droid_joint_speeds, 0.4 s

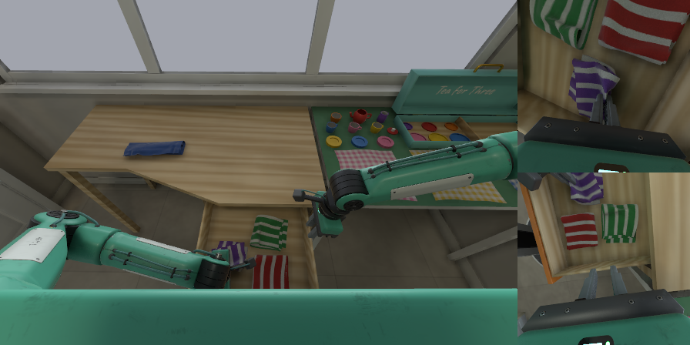R joints 93 47 -124 133 70 -54 -1, 372 -157 810, -3 20 -98, 100 0 -3, 25. L joints 45 35 -109 126 14 -84 19, 304 107 656, 32 -2 -95, -95 -7 -32, 5. Torso joints 611. Base. Head 0 52. Camera 129 0 1395, 61 0 -79, 0 -100 0

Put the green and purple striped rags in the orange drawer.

[0.00, 0.00, 0.00, 0.00, 0.00, 0.00, 0.00, 0.77, 0.00, 0.00, 0.01, -0.01, 0.04, 0.02, -0.01, 1.00, 0.000, 0.000, 0.000, 0.000, 0.00, 0.00]
